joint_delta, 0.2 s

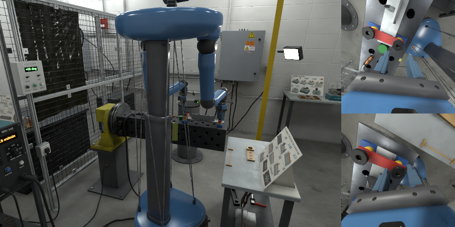R joints -1 6 93 0 -99 -140, 471 -212 225, 0 -1 -100, -63 -78 1, 47. L joints -22 -4 113 -1 -108 138, 386 95 275, 2 0 -100, -90 -44 -2, 47. Torso joints 830. Base. Camera -1107 -709 791, 81 50 -31, 53 -85 1

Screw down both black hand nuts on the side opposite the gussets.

R500499501500500502500 L490521417507552521500 B500500500
